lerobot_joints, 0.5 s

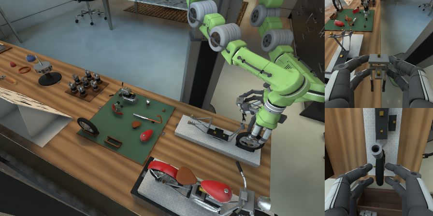R joints -27 39 26 28 141 109 16, 628 56 123, 10 -3 -99, -91 41 -10, 28, tips 18 -21 146, 18 23 146, -18 21 146, -18 -20 146. L joints 5 -3 64 27 105 -146 38, 457 59 133, -34 -70 -63, -90 43 1, 38, tips 18 27 146, 18 -28 146, -18 -26 146, -18 26 146. Torso joints 778. Base. Camera 989 -327 689, -66 1 -75, -1 100 2
{"right_j1.pos": -26.6, "right_j2.pos": 39.3, "right_j3.pos": 26.5, "right_j4.pos": 28.2, "right_j5.pos": 140.8, "right_j6.pos": 109.0, "right_j7.pos": 15.5, "right_grip.pos": 22, "right_thumb_x.pos": 18.4, "right_thumb_y.pos": -21.2, "right_thumb_z.pos": 145.9, "right_index_x.pos": 18.4, "right_index_y.pos": 22.6, "right_index_z.pos": 146.2, "right_middle_x.pos": -18.4, "right_middle_y.pos": 21.4, "right_middle_z.pos": 146.3, "right_ring_x.pos": -18.4, "right_ring_y.pos": -20.4, "right_ring_z.pos": 145.8, "left_j1.pos": 4.6, "left_j2.pos": -2.9, "left_j3.pos": 64.1, "left_j4.pos": 27.0, "left_j5.pos": 104.7, "left_j6.pos": -145.9, "left_j7.pos": 37.5, "left_grip.pos": 30, "left_thumb_x.pos": 18.4, "left_thumb_y.pos": 26.9, "left_thumb_z.pos": 145.6, "left_index_x.pos": 18.4, "left_index_y.pos": -27.5, "left_index_z.pos": 146.0, "left_middle_x.pos": -18.4, "left_middle_y.pos": -26.3, "left_middle_z.pos": 146.1, "left_ring_x.pos": -18.4, "left_ring_y.pos": 25.6, "left_ring_z.pos": 146.0, "t1.pos": 777.8, "forward.pos": 0.0, "left.pos": 0.0, "turn_left.pos": 0.0}

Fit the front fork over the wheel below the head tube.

{"right_j1.pos": -26.5, "right_j2.pos": 37.8, "right_j3.pos": 30.7, "right_j4.pos": 28.7, "right_j5.pos": 138.5, "right_j6.pos": 113.5, "right_j7.pos": 12.8, "right_grip.pos": 36, "right_thumb_x.pos": 18.4, "right_thumb_y.pos": -32.9, "right_thumb_z.pos": 147.1, "right_index_x.pos": 18.4, "right_index_y.pos": 32.8, "right_index_z.pos": 146.9, "right_middle_x.pos": -18.4, "right_middle_y.pos": 33.0, "right_middle_z.pos": 146.8, "right_ring_x.pos": -18.4, "right_ring_y.pos": -32.7, "right_ring_z.pos": 146.4, "left_j1.pos": 4.6, "left_j2.pos": -2.9, "left_j3.pos": 64.2, "left_j4.pos": 27.0, "left_j5.pos": 104.8, "left_j6.pos": -146.0, "left_j7.pos": 37.6, "left_grip.pos": 19, "left_thumb_x.pos": 18.4, "left_thumb_y.pos": 13.7, "left_thumb_z.pos": 141.6, "left_index_x.pos": 18.4, "left_index_y.pos": -9.3, "left_index_z.pos": 140.7, "left_middle_x.pos": -18.4, "left_middle_y.pos": -9.7, "left_middle_z.pos": 141.0, "left_ring_x.pos": -18.4, "left_ring_y.pos": 9.5, "left_ring_z.pos": 140.9, "t1.pos": 777.8, "forward.pos": 0.0, "left.pos": 0.1, "turn_left.pos": 0.0}
